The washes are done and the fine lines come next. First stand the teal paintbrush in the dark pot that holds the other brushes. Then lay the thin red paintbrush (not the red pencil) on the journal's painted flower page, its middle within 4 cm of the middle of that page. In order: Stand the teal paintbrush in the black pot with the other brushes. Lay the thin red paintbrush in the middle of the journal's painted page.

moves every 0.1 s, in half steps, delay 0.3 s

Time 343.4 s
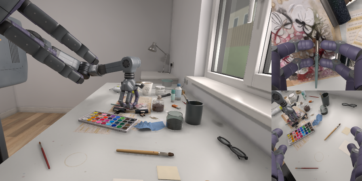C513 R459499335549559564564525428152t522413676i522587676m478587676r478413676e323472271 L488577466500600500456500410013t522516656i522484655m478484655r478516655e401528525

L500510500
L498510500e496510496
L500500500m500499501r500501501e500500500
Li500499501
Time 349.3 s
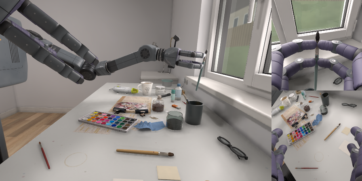C513 R460499335549559564564525427152t522413676i522587676m478587676r478413676e323472271 L574508413592512462462503408001t522510655i522490655m478489655r478511656e424523490

L490570506
L492572506
L492570508
L492566508
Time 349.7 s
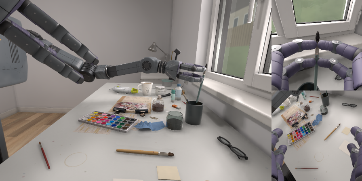C513 R459499335549559564564525428152t522413676i522587676m478587676r478413676e323472271 L574523414592512462462502408001t522510655i522490655m478489655r478511656e421528491

L492560506
L494548504
L496536504
L498526502
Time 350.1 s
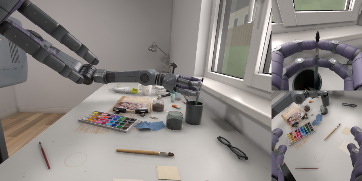C513 R460499335549559564564525428152t522413676i522587676m478587676r478413676e323472271 L572538416592512462462502408001t522510655i522490655m478489655r478511656e418531492

L498514502
L498506500
hold
hold
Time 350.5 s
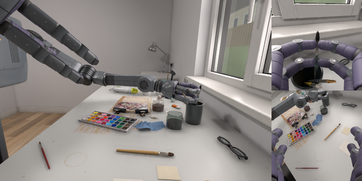C513 R460499335549559564564525428152t522413676i522587676m478587676r478413676e323472271 L572544416592512462462502408001t522510655i522490655m478489655r478511656e418532492

hold
Lt500498499i500504498m500504498r500495497
Lt500501500i500501500m500501500r500499500
Lt500502500i500498500m500499500r500502500
Lt500503500i500497500m500497500r500503500
Lt500504500i500495500m500495500r500504500
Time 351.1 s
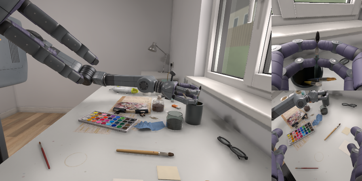C513 R460499335549559564564525428152t522413676i522587676m478587676r478413676e323472271 L571544416592512462462502408001t522510655i522490656m478489656r478511656e417532492

Lr500504500
Lt500502500i500497500
Lt500501500i500498500
Li500498500
